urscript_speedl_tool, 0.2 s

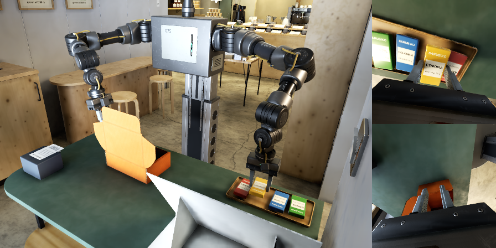R -361 512 1125, 21 97 -12, 55 -1 83, 30. L 288 618 807, 0 100 0, -88 0 48, 51. Base. Camera 672, 1 42 91, 100 -2 0

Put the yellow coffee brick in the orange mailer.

speedl(in_tool([0.000, 0.000, 0.000, 0.00, 0.00, 0.00]), a=5) # right
rq_move(186) # right
speedl(in_tool([0.015, 0.172, -0.072, 0.00, 0.02, -0.73]), a=5) # left
rq_move(163) # left
set_base([0.000, 0.000, 0.00])
